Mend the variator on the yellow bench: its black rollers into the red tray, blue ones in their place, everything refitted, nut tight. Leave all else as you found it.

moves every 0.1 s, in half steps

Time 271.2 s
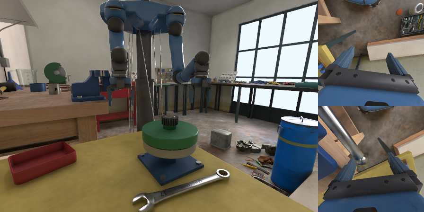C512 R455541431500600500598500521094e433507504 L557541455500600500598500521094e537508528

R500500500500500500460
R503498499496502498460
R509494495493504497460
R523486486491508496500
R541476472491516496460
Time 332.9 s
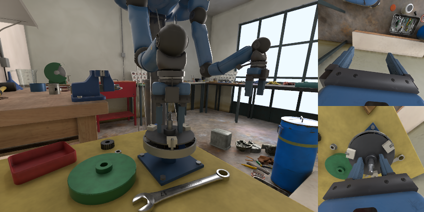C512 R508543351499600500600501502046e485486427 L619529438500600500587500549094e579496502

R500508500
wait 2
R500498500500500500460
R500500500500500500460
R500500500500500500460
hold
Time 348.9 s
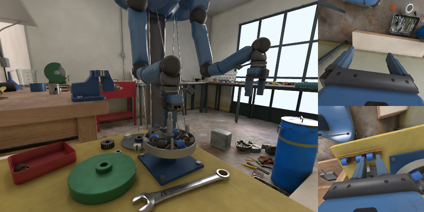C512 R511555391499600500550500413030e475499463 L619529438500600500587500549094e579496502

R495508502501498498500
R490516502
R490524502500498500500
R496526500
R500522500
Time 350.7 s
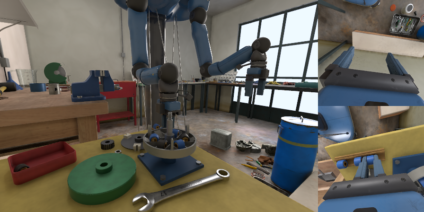C512 R509561392500600500551500414019e475499464 L619529438500600500587500549094e579496502

R500470500500484500500
R500462500500470500500
R499460497500464500500
R498460490500464500500
R496462483500464500500
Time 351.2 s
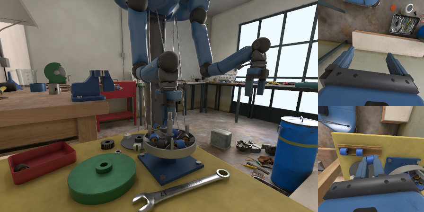C512 R509550390500600500574500432019e475499463 L619529438500600500587500549094e579496502

R497466477500462500500
R494468473502462501500
R493468471502462501500
R495468472500462500500
R494468473500464500500
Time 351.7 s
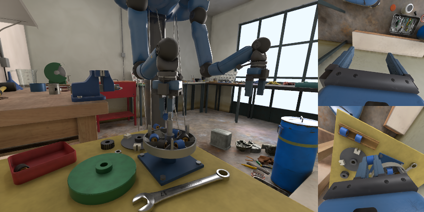C512 R508542383500600500593500463019e477498456 L619529438500600500587500549094e579496502

R494466473500464500500
R495468472500462500500
R493472471499462502500
R494476469499464502500
R493482466500464500500
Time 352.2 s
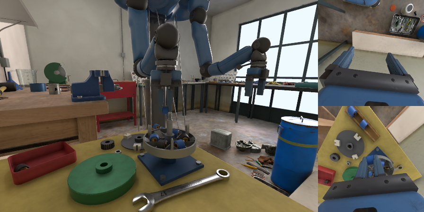C512 R506534374499600500600501498019e480496448 L619529438500600500587500549094e579496502

R492488464500462500500
R491492461500462500500
R492496459500462500500
R492500459500462500500
R492502459500464500500
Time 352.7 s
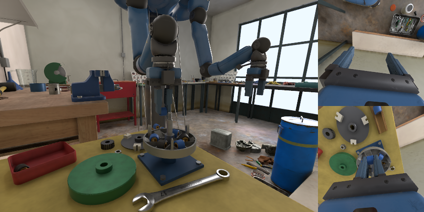C512 R504533363499600500594500534019e481493439 L619529438500600500587500549094e579496502

R494510469498464499500
R495522481498466499500
R497538492500478500500
R500548500
R501544503
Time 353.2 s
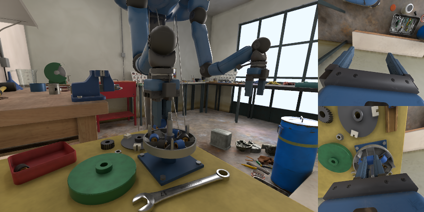C512 R503542360500600500585500552019e481491436 L619529438500600500587500549094e579496502

R499530502
R500514500
R500504500
hold
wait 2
R500502500
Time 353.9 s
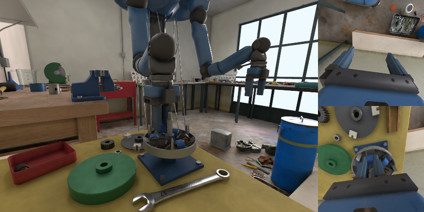C512 R503545360500600500585500552019e481492436 L619529438500600500587500549094e579496502

R500506500
R500510500
R500512500
R499514502
R500512500
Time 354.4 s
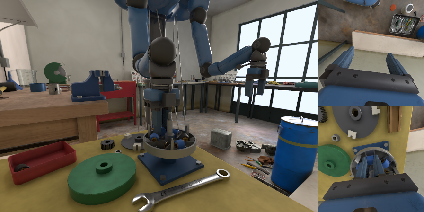C512 R503548360500600500585500552019e481492436 L619529438500600500587500549094e579496502

R500506500
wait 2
R499500502500500500510
R499500502500500500505
hold
R500500500
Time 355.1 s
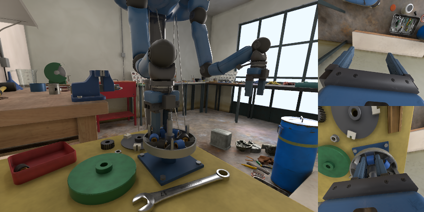C512 R503549360500600500585500552028e481492437 L619529438500600500587500549094e579496502

R498492499
R498478499
R498462499
R501448498
R500444500500508500500
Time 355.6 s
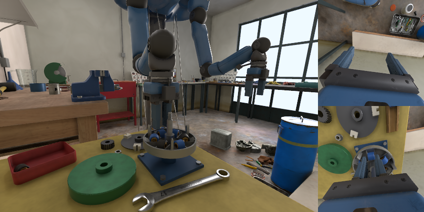C512 R503541359500600500585500552024e481492436 L619529438500600500587500549094e579496502

R502448501500522500500
R502452496500532500500
R501456494500536500500
R499464487500536500500
R500472476500536500500
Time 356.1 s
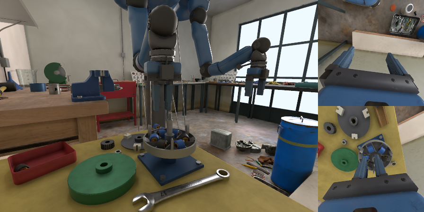C512 R503529358500600500597500526024e482490433 L619529438500600500587500549094e579496502

R500484465500536500500
R501492457500536500500
R500500454500536500500
R500502454500536500500
R502510461500536500500
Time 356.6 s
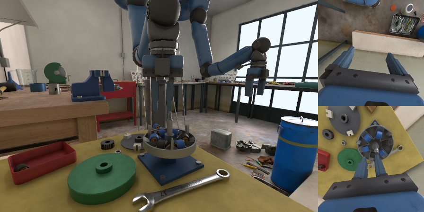C512 R503527347500600500600501491024e483484422 L619529438500600500587500549094e579496502

R502518470500536500500
R500528480498536499500
R499538488498536499500
R500540496500532500500
R501532498500524500500
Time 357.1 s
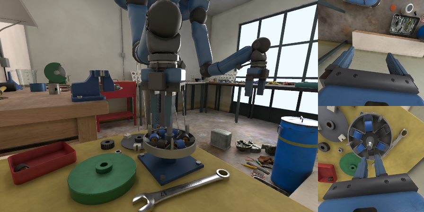C512 R503535341500600500591500458024e484481419 L619529438500600500587500549094e579496502

R500520500498514499500
R500508500498506499500
R500500500500502500500
hold
hold
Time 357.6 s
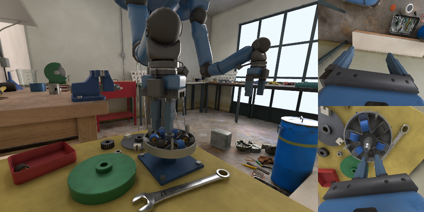C512 R503538341500600500588500452024e484481419 L619529438500600500587500549094e579496502

R499514502
R499530502
R497538501
R498540499
R500532500
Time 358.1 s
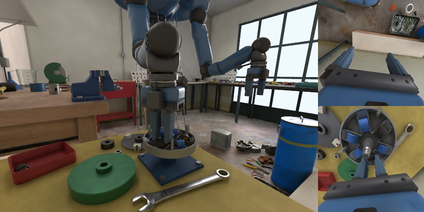C512 R503546341500600500588500452024e484481418 L619529438500600500587500549094e579496502

R500520500
R500510500
hold
hold
R499498502500500500476
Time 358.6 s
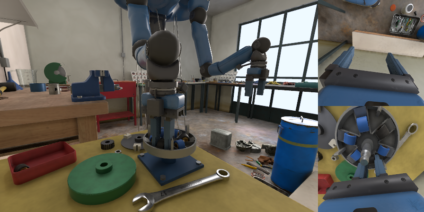C512 R503549341500600500588500452024e484480418 L619529438500600500587500549094e579496502

hold
hold
hold
hold
hold
R500490500
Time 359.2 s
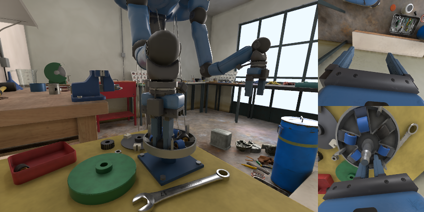C512 R503549341500600500588500452019e484480418 L619529438500600500587500549094e579496502

R500478500
R500466500
R501456503
R502452501
R496452500
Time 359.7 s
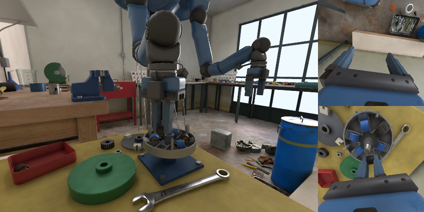C512 R503538341500600500588500452019e484481419 L619529438500600500587500549094e579496502

R476460500500498500500
R452472501500496500500
R425486502
R408498501500496500500
R401514502
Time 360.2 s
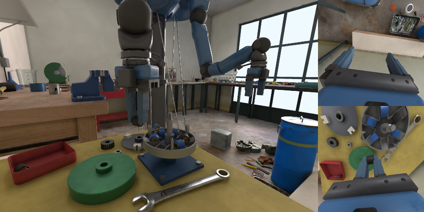C512 R488533341500600500589500455019e477483420 L620529438500600500587500549094e579496502

R401522502499496502500
R403526501501494503500
R405530502
R406530500500496500500
R405530502500496500500
